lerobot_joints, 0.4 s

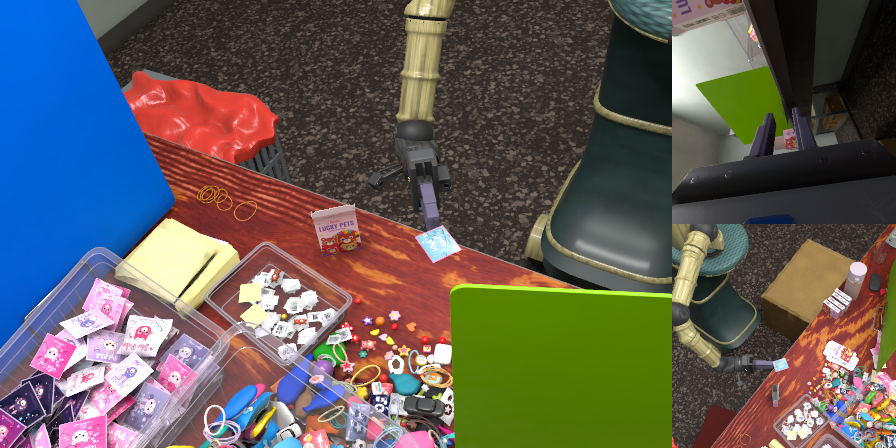R joints 68 94 31 80 -112 -63 -74, 575 -230 743, 81 59 1, 1 1 -100, 25. Torso joints 650. Camera 1202 120 1569, -50 -45 -74, -53 84 -15
{"j1.pos": 68.1, "j2.pos": 93.7, "j3.pos": 31.3, "j4.pos": 80.2, "j5.pos": -111.5, "j6.pos": -62.7, "j7.pos": -74.4, "grip.pos": 23, "t1.pos": 650.0}

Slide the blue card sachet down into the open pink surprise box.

{"j1.pos": 67.4, "j2.pos": 94.1, "j3.pos": 31.7, "j4.pos": 80.6, "j5.pos": -110.7, "j6.pos": -61.8, "j7.pos": -75.4, "grip.pos": 0, "t1.pos": 650.0}
